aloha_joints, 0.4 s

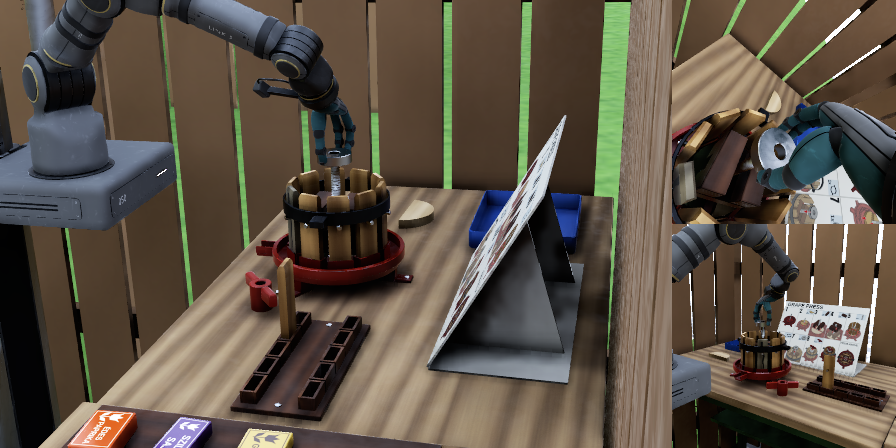R joints 36 42 36 82 17 59 -92, 540 15 221, 0 2 -100, 26 97 2, 50, tips 13 11 105, 21 73 106, 5 74 105. Torso joints 575. Base. Camera 983 -1474 670, -27 90 -35, 96 27 -4
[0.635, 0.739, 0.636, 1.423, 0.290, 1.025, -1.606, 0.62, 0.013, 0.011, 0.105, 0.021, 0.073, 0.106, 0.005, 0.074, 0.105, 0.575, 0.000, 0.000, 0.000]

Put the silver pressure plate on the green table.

[0.803, 0.582, 0.685, 1.651, 0.365, 1.014, -1.714, 0.43, 0.014, 0.027, 0.102, 0.020, 0.066, 0.106, 0.005, 0.065, 0.104, 0.575, 0.000, 0.000, 0.000]
